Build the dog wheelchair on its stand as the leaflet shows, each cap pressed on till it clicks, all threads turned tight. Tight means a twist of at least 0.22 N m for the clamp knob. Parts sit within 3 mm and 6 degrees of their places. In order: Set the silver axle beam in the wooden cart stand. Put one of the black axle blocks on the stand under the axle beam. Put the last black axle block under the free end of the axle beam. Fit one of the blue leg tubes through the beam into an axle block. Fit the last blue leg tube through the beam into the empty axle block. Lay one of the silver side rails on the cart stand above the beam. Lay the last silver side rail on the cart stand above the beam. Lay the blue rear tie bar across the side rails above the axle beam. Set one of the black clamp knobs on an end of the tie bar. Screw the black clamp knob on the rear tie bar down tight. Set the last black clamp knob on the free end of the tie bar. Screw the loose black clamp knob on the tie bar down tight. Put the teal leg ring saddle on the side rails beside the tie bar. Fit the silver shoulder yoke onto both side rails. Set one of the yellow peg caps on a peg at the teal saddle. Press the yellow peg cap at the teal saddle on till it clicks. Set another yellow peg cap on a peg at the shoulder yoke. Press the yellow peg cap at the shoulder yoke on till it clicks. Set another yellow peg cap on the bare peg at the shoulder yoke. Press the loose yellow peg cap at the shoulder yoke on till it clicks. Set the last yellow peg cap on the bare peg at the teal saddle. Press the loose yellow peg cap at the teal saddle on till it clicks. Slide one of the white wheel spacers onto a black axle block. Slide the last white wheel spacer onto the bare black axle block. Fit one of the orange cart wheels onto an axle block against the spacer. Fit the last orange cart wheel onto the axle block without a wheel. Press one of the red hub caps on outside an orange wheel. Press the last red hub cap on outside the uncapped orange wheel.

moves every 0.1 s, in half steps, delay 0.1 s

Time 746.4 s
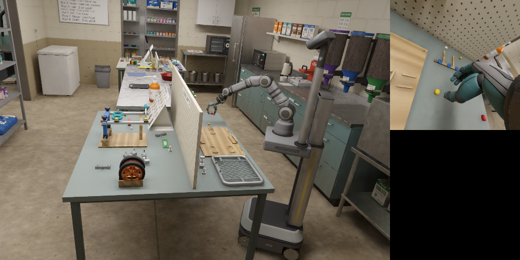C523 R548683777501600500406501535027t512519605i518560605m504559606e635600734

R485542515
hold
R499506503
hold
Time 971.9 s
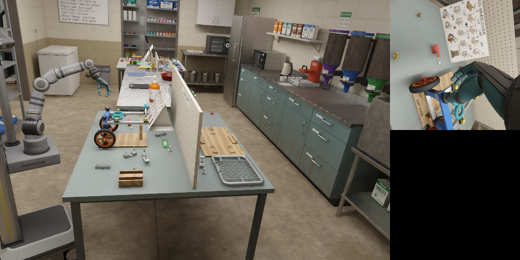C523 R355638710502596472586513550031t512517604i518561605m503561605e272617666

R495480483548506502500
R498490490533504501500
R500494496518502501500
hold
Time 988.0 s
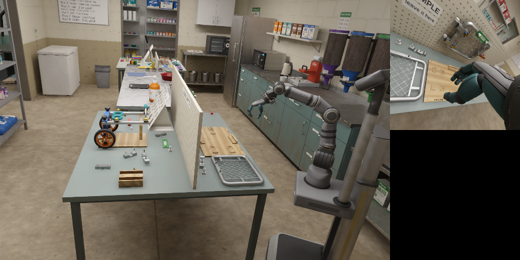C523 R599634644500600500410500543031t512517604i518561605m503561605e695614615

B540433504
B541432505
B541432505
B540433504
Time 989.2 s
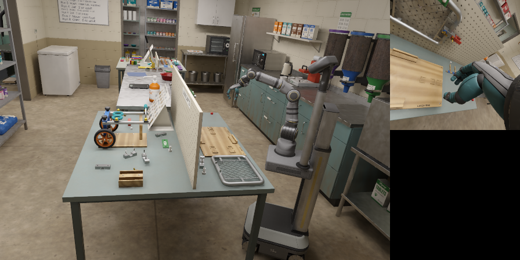C523 R578634734500600500408500540031t512517604i518561605m503561605e675614709

B533444503
B532446503
B531448504
B530451503
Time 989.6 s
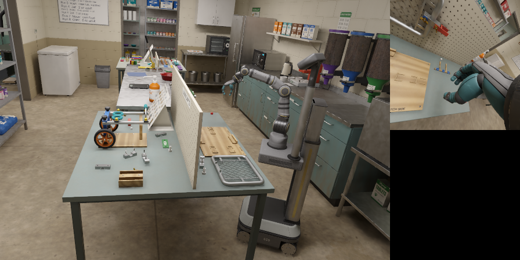C523 R571634763500600500408500539031t512517604i518561605m503561605e667614742

B528454503
B526457503
B523460503
B522464502
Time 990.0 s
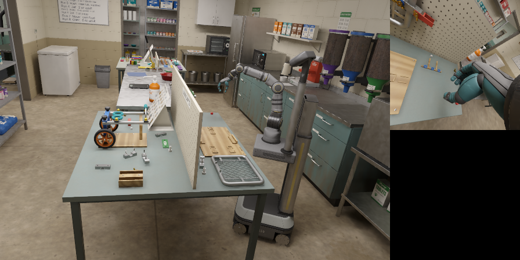C523 R566634781500600500407500538031t512517604i518561605m503561605e663614758

B520467502
B518470502
B516473501
B514477501
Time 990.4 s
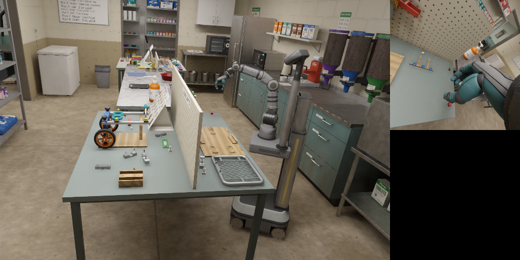C523 R561634797500600500407500537031t512517604i518561605m503561605e659614774

B511481501
B509485501
B507489501
B505492501
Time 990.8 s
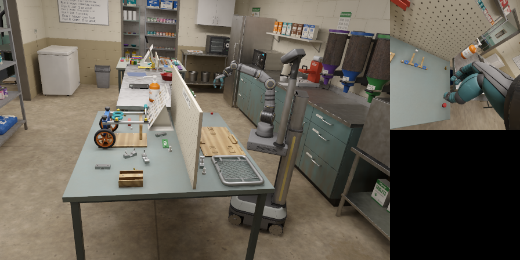C523 R559634806500600500407500537031t512517604i518561605m503561605e656614784

hold
R500500500
hold
hold
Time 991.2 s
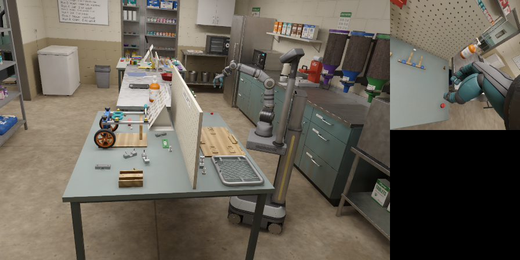C523 R558634808500600500407500537031t512517604i518561605m503561605e656614785

hold
R498518516t500497500i500503500m500503500
R498538531
R497568555
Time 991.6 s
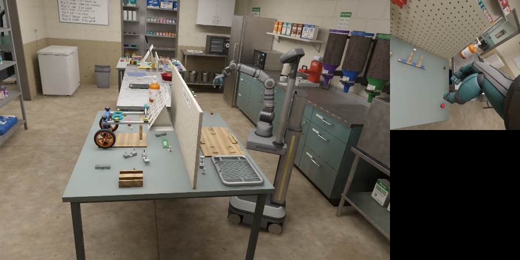C523 R558637809500600500407500537034t512516604i518563605m503563605e656614786

R498590572500498500500
R496604584e497502514
R496610590e496506536
R495614593
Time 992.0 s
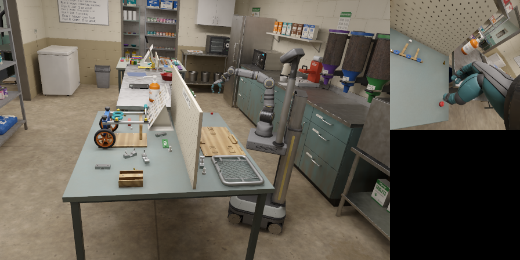C523 R558650820500600500407500536036t512515604i518564605m503564605e656614787

R495618593500498500500
R493622594
R494620591
R494618585
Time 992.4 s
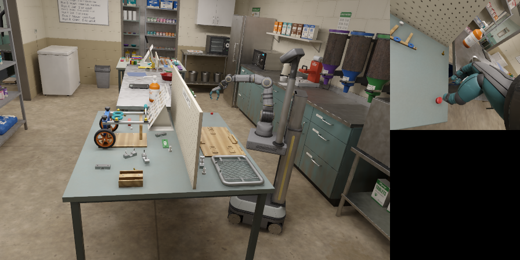C523 R557671837500600499406500535036t512515604i518564605m503564605e655619803

R497612575
R498596553500498500500
R499576533
R500546515
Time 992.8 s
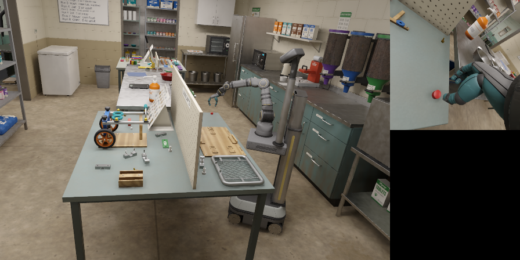C523 R556688847500600499406500535036t512515604i518564605m503564605e653624813

hold
hold
hold
hold
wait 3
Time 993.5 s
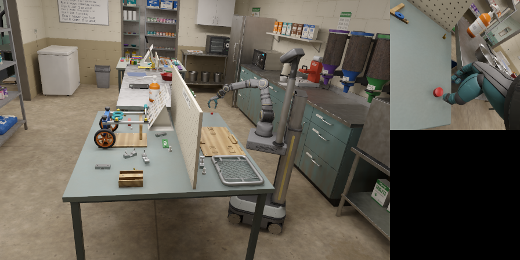C523 R556691848500600499406500535036t512515604i518564605m503564605e653625814

hold
R497520499
R497542499502500499500
R497556499
R497558499
R499554498
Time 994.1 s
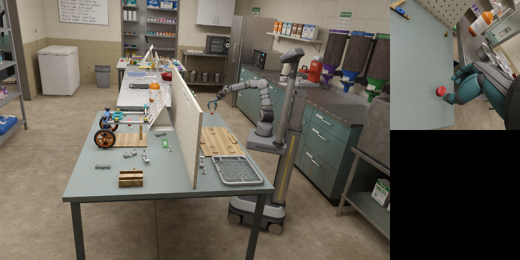C523 R556696848500600500406500535036t512515604i518564605m503564605e651626815

R500546500
R500532500
hold
hold
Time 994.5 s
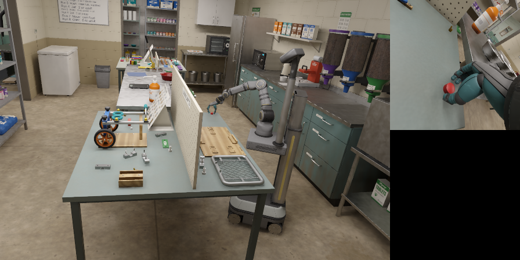C523 R556704848500600500406500535036t512515604i518564605m503564605e649627817

hold
hold
Rt500506500i500495500m500496500
hold
Ri500495500m500496500
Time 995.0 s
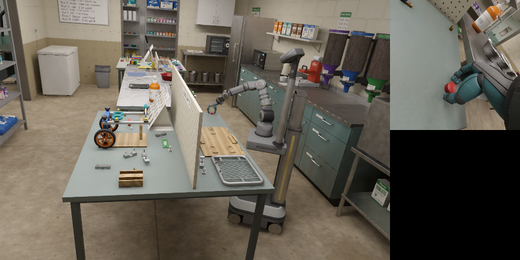C523 R556705848500600500406500535029t512519604i518560605m503561605e649627817

Rt500504500i500495500m500496500
Rt500504500i500495500m500496500
Rt500504500i500495500m500496500
Rt500504500i500495500m500496500
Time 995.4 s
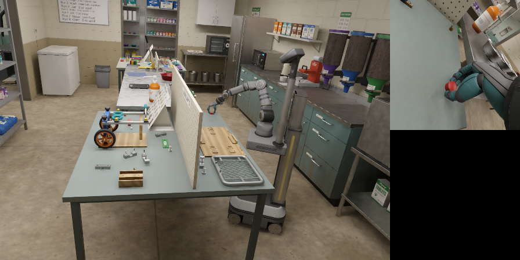C523 R556705848500600500406500535020t512522605i518555606m503556605e649627817

Rt500499500i499500500m500496500
Rm500496501
Rm500498500
Rt501508499i500495499m500500499
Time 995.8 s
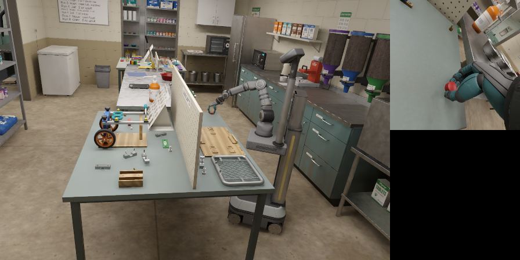C523 R556704848500600500406500535020t512521605i517555606m503553606e649627817

Rt501512497i500492498m500500499
Rt501508498i500495499
Rt500507498i500494498m500498499
Rt500508498i500493498
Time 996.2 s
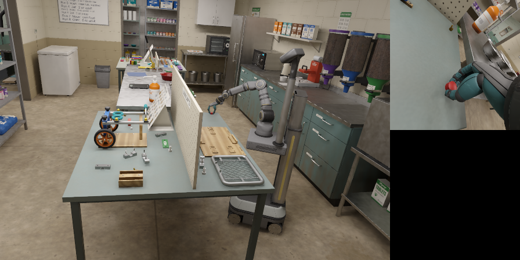C523 R556705848500600500406500535018t513524604i518554606m503554605e649627817

Rt501509498
hold
hold
R500476500
R500450500
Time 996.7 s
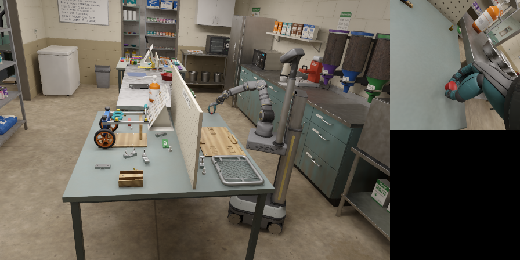C523 R556705848500600500406500535017t512524604i518553605m503553605e649627817

R500420500
R500404496497502499500e516480476
R500392474485504500500e518478471
R503388445470508500500e518480471
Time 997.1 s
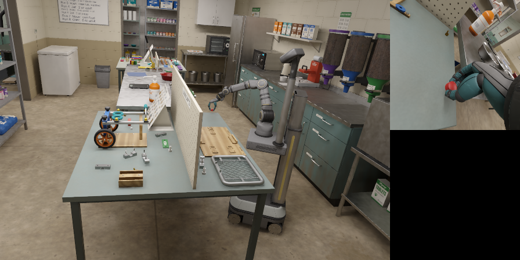C523 R556692847500600500406500535017t512524604i518553605m503554605e652624813

R506396415453512502500
R508406395444514501500t501511497i499492498m501497499
R508414384437516500500t502512497
R508418380433516500500i499491498m500496499
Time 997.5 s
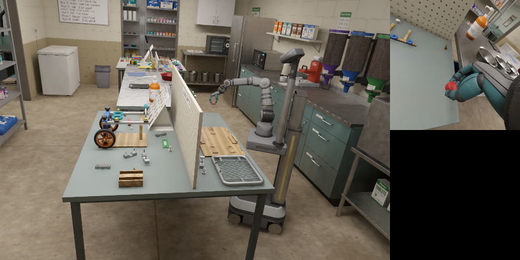C523 R557677836499598479408507540017t512524604i518553605m503553605e655622810

R510420377431518501500
R511422376432518502500i500491497
R511424376434518502500t501512497
R511424376434518502500
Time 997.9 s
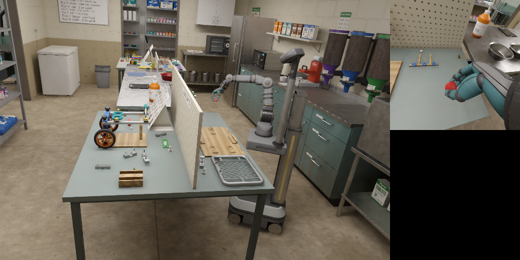C523 R559662812494581442413524543016t513524604i518553606m503553605e661619804

R511426376433516500500
R511424376431516501500
R511424374431516501500
R511424374431518501500
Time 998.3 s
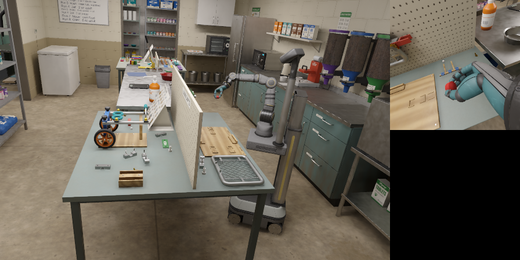C523 R560649790487554417417539539016t513524604i518553605m503553605e667619802

R511426374434518502500
R511428376435516501500
R510436390442514500500e533514517
R509446407451512501500
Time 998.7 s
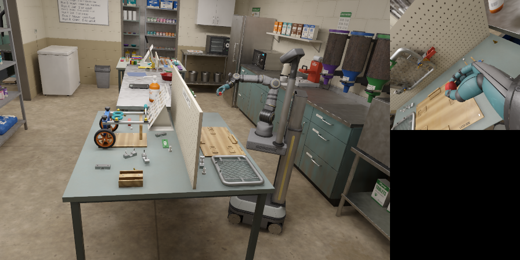C523 R562635769478521405420552530016t513524604i518553605m503553605e674620803

R505462435463508500500
R504476457477506501500
R502488478
hold
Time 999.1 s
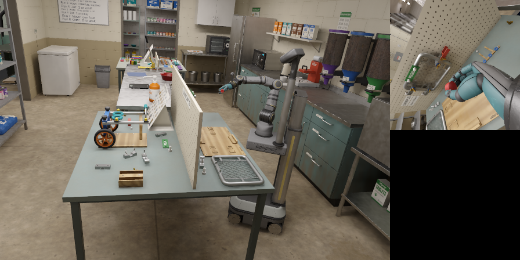C523 R563629758473501404421557523016t513524604i518553605m503553605e676621805

hold
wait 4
R496500502
hold
hold
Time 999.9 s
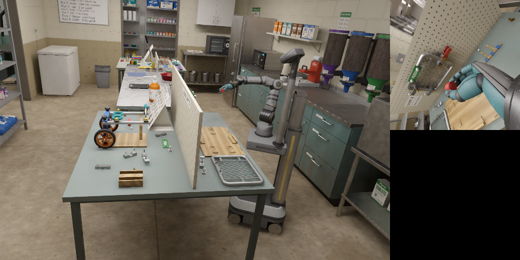C523 R563628757472500404421557523016t513524604i518553605m503553605e676621805

hold
hold
Re502496490
Re505488470
R501500502e505482450
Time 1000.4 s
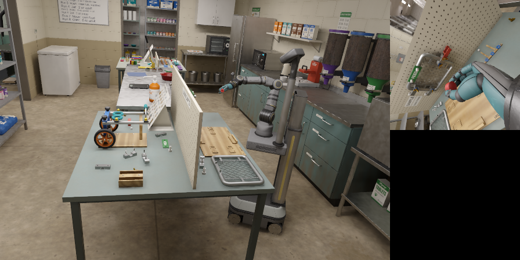C523 R563628757472500404421557523016t513524604i518553605m503553605e676621805

Re505478439
Re502480436
Re497482436
R498498501e496486439
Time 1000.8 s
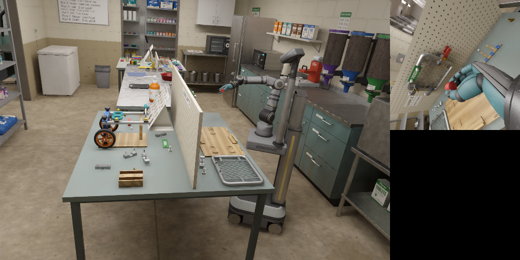C523 R563628757472501404421557523016t513524604i518553605m503553605e677618796

Re493488442
Re492490445
Re491492447
Re490494450
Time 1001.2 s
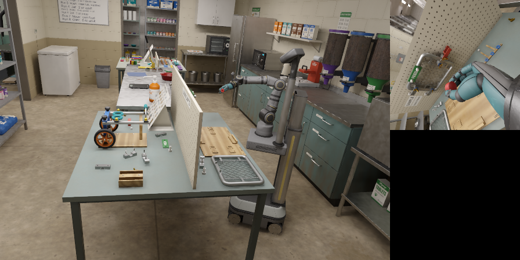C523 R563628757472500404421557523016t513524604i518553605m503553605e676616784

Re491496456
hold
hold
hold
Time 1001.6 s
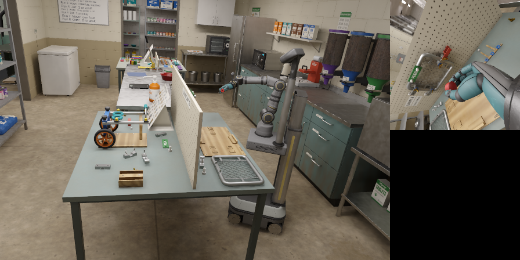C523 R563628757472500404421557523016t513524604i518553605m503553605e675615779

hold
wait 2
B498503499
B495507498
B492511498
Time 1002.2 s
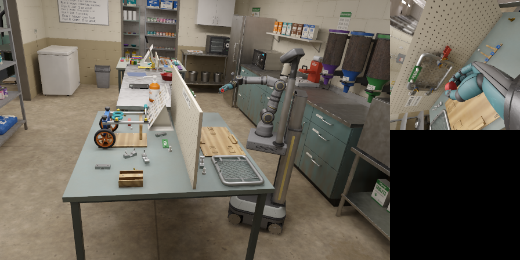C523 R563628757472500404421557523016t513524604i518553605m503553605e675615777

R499500498 B489514497
B487518496
B484522495
B482526494
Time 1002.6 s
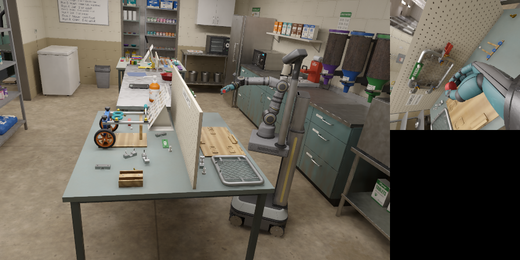C523 R566628749471500404422557524016t513524604i518553605m503553605e678615769

R500500500 B479529493
B477533492
B474536491
B472539491
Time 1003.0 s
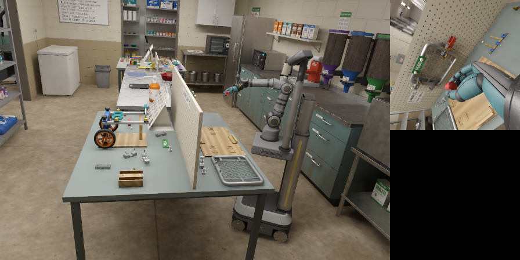C523 R571628736469500405422557526016t513524604i518553605m503553605e683615753

B470542490
B468545489
B466547489
B464550489
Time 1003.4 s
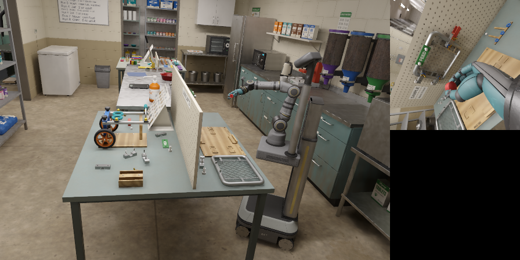C523 R577628718466500406423557528016t513524604i518553605m503553605e690615731

B462553488
B461555487
B460556486
B459558486
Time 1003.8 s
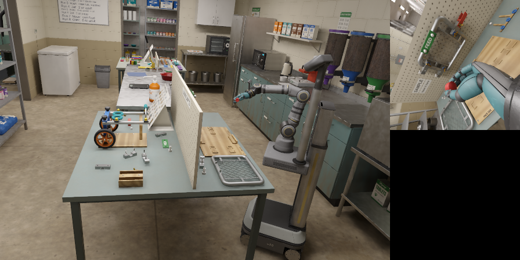C523 R584628695463500407424557531016t513524604i518553605m503553605e697615705

B457560486
B456561486
B456562485
B456563485
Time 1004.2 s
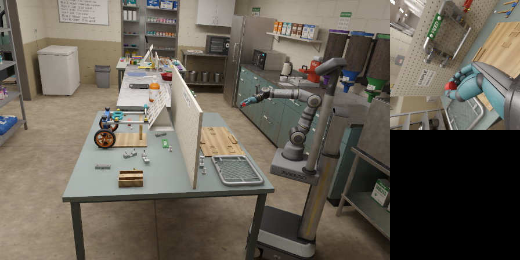C523 R591628669459500409425557534016t513524604i518553605m503553605e704615674

B455564485
B454564485
B454564485
B455564485
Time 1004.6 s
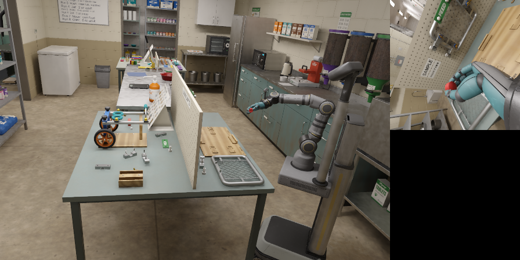C523 R596628645455500411427557537016t513524604i518553605m503553605e709615650

B455564485
B455563485
B456562485
B457561486
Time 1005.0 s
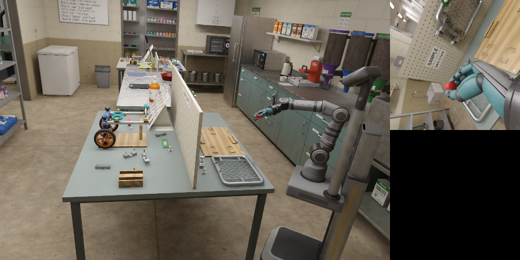C523 R601628615451500413429557540016t513524604i518553605m503553605e715615610

B458559486
B458558487
B460556487
B461555487
